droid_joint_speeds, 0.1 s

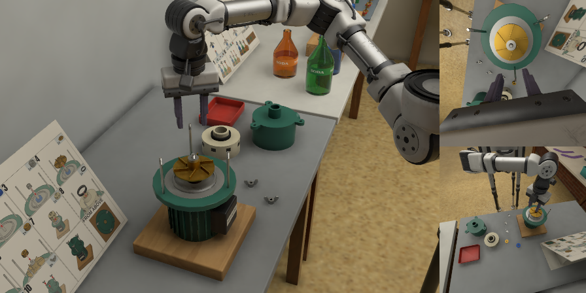R joints 43 113 -79 100 -66 96 -65, 707 95 289, 0 0 -100, 81 58 0, 40. Torso joints 592. Base. Camera 296 899 845, 33 -75 -57, -92 -39 -1

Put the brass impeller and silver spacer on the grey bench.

[-0.28, -0.31, 0.13, 0.20, -0.25, 0.08, 0.73, 0.63, 0.007, 0.000, 0.000, 0.00]
